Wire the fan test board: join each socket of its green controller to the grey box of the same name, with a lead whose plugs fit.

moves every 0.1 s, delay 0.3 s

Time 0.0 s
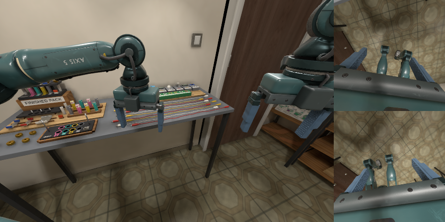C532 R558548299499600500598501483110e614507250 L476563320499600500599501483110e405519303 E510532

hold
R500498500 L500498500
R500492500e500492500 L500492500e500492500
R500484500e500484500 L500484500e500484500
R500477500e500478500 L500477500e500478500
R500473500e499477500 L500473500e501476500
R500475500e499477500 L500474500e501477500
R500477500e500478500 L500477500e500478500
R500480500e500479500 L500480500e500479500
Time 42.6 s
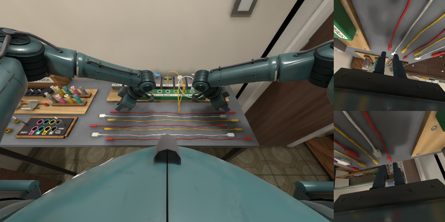C552 R570607335571570499502500600019e588533302 L437608336429571503497500400019e417532308 E500552

R509515500 L492514500
R504510501 L496510500
R501505500 L498506500
R500502500
hold
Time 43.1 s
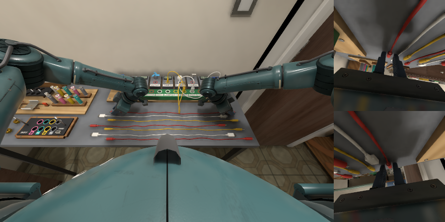C552 R577615335571570499502500600019e591537300 L431616336429571501498499400019e414536307 E500552

R500502500500500501481 L500503500500500500481
hold
hold
hold
L499503501500500499500
hold
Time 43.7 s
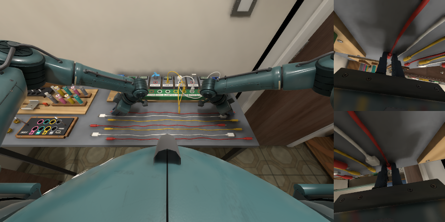C552 R577615335571571499502500600010e591537301 L431616337429570501499500400011e414536308 E500552

hold
R499498501 L502498501500500499500
R498494501501501501500 L506491503501499498500
R498488502505505505500 L516479508504496493500e501485500
R498485502510510510500 L528468513508492489500
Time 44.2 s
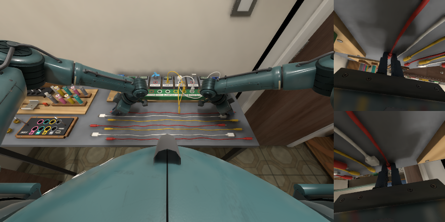C552 R577615335571571499502500600010e591537301 L431616337429570501499500400010e414536307 E500552

R499486502514514514500 L539463518511489484500
R501489502516516515500 L545463522512487481500
R501489502517516516500e527493479 L549466524513486480500
R502489502517516517500e528493476 L550471524513486480500
R502489502517517517500e528496474 L552473524514487480500
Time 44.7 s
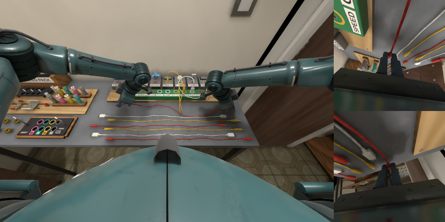C552 R576609335559581501518486597010e600533294 L444603342443582502512511401010e415528307 E500552

R502489502517517517500e525498474 L552474524514487480500
R502489501516516517500 L552478523513487480500
R503489500517516517500 L552481524513487480500e517497503
R503489500517517517500 L552487524514486480500e519499504
R503490499517517516500 L553492524514486480500e520503504
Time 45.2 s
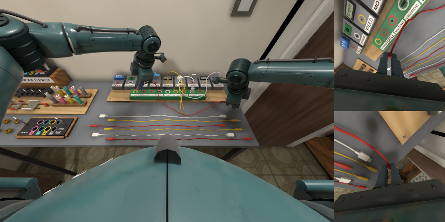C552 R577603336535593514552468579010e614531281 L470588355474596513542524412010e422525309 E500552

R503490499517516516500 L554496524514487480500e520509504
R504490499517516517500 L554497525514487480500e523510504
R504490499517516517500 L554498524514486480500e525509503
R503491498516516517500 L554499523514486480500e527510502
R502492497516517517500 L554499523514487480500e530511501
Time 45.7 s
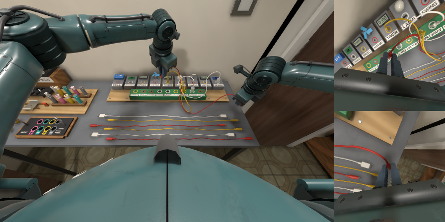C552 R579598336515592536581468549010e625533264 L498582367503594533570522432010e434527310 E500552

R501494497517517517500 L553499522514487480500
R499496497517516516500 L547503520513488482500
R497498497516515515500 L539509516511490485500
R497499497512511512500 L524519510507494491500
R497500498507507508500 L510528505
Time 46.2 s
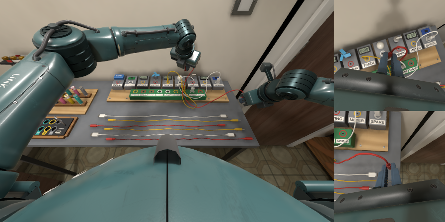C552 R580594335503580560598486514010e630537248 L525581379523579557589507455010e450533310 E500552

R499500499503503504500 L501533502
L500533500e504515498
L500527500
L500519500500500500500
L499510500
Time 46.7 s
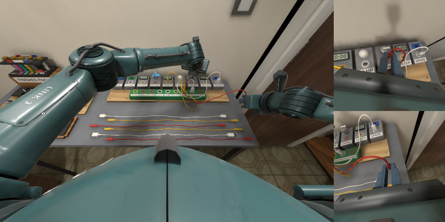C552 R579593334501570571600501498010e630538243 L534593382527571565593500462010e456542309 E500552

hold
hold
hold
L499502500
L499504501
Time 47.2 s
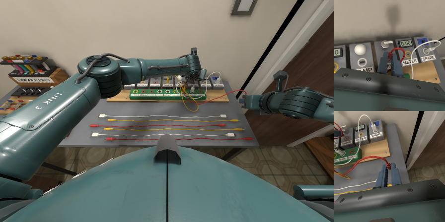C552 R579593334501571571600500498010e630538243 L534600382527571565593500462010e457545309 E500552

L499506501
L499507501500500499500
L499508500
L499510499
L500511499
L500514499
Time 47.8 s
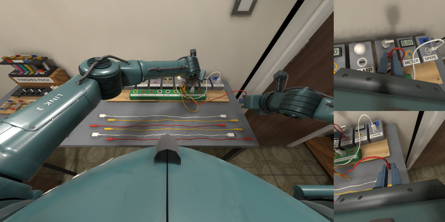C552 R579593334501571571600500499010e630538243 L533603383527571565593499462010e456547309 E500552

L500515499
L499514498
hold
hold
L499511499
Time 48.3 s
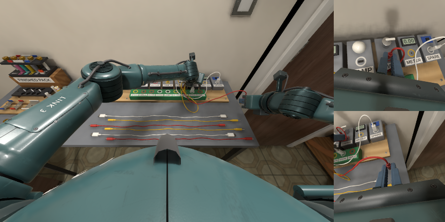C552 R579593334501570571600500498010e631538244 L534605383528570566593499462010e457549309 E500552

L500507499
L500503499
L500500499498500501510
L500499499
hold
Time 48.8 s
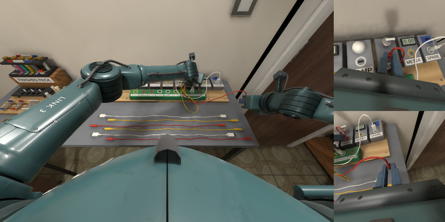C552 R579594334501570571600500499010e630538244 L534605383528570566593499462010e456548309 E500552

hold
L500499500
L499495498
L498490495e494489503
L496481490
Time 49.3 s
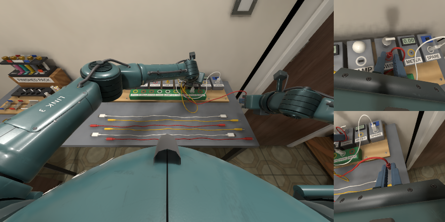C552 R579593334501571571600500499010e630538243 L534604382527571565593499462020e456548308 E500552

R499500500 L493475485500499500503
R496498503 L491469478
R491495507 L488468472499500501500
R481487515 L474474470497502504500
R470481523500501500500 L458485471495503507500e457476500
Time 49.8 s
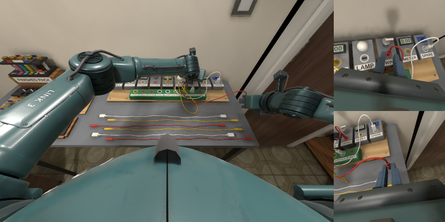C552 R579593334501571571600500498010e630538244 L531596378527571565593499463023e449540311 E500552

R463478529 L446493473494504510500
R461480530 L441498474492504512500
R460485531501500500500e475491551 L439500474491505514500e472493496
R458491532e470491550 L439499474491505514500e456485488
R457495532 L438499474491505513500e456480484
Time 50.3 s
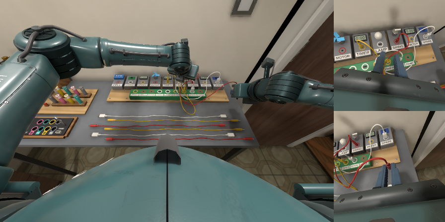C552 R566585345501571571600500498010e624535265 L513586363522577559591506458023e427529310 E500552

R459499530 L437498474490505513500
R468507523 L439499474490505514500
R479516516 L439499474491505514500
R491525508 L439499474491505514500
R497530502 L439499474490505514500e466492475
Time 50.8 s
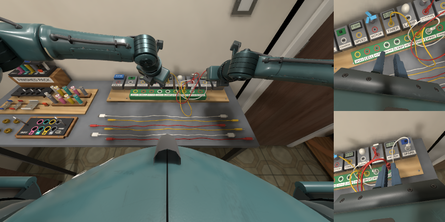C552 R545582361502570571600500498010e608533288 L482585349507589545584520449023e405522302 E500552

R500530499 L439499475490505514500e467492473
R500526499 L440498475491505513500e468495471
R500516499 L444498477492504512500e473498473
R500508500 L452499480493504511500
L469499487495502508500
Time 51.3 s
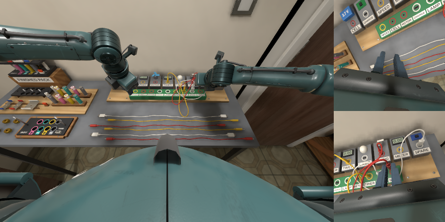C552 R541595364502570571600500498010e605540291 L450584336488594532572530438023e387519289 E500552

L485500494497501504500
hold
hold
hold
R501502499
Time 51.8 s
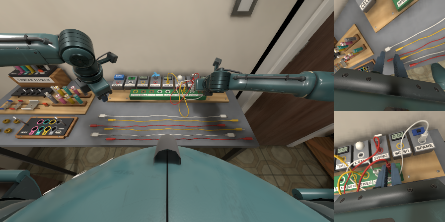C552 R541599364502570571600500498010e604542291 L434583329477594525565533432023e380519281 E500552

R502505498499500501500
R502507498
R502507499
R501509499
R500510499
R500512499e499502501
